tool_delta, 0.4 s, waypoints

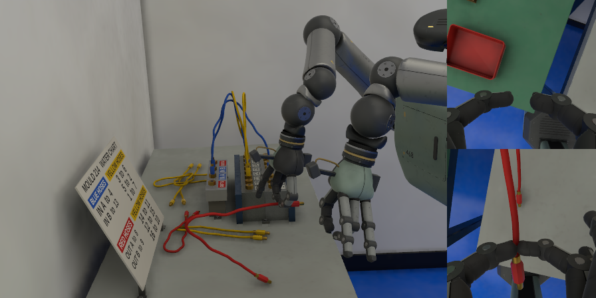R 108 518 1194, -21 98 -5, -31 -1 95, 0, tips 0 -14 130, 23 77 145, 0 3 131, -23 77 145. L 179 462 907, -32 94 -11, -24 3 97, 17, tips 0 18 129, 23 -102 129, 0 -16 130, -23 -103 129. Base. Camera 726, -2 30 95, 100 5 0

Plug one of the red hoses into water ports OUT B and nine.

R494532579502485490501t500512493i500499501m500482487r500499501 L500500500500500500501t500500500i500500500m500500500r500500500 B500500500
